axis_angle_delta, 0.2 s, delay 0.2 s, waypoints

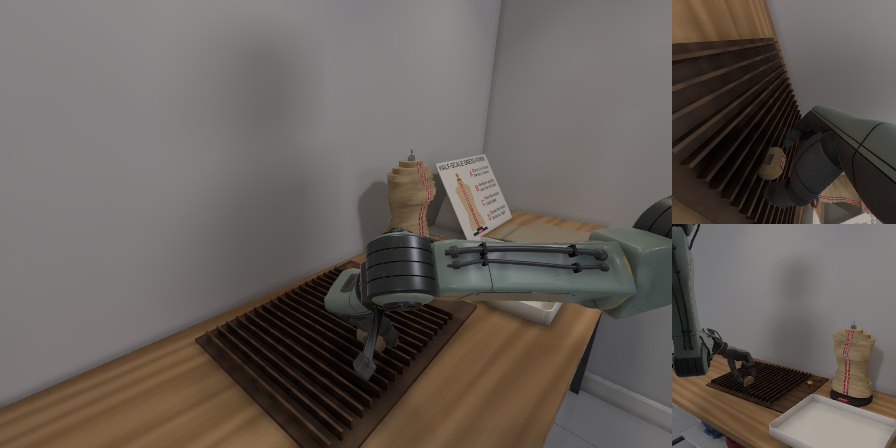R 519 143 63, -6 -57 -82, 99 -11 0, 45, tips 19 12 149, 20 100 150, 8 52 90, -13 48 80. Camera 285 552 416, 57 -76 -31, -81 -59 -2

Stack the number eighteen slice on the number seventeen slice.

position: 0.0 0.0 -2.0; rotation: -0.05 -0.10 -0.99 0.5; gripper: 4.5; thumb: 0.0 0.0 0.0; index: 0.0 0.0 0.0; middle: 0.0 0.0 0.1; ring: 0.0 0.0 0.0
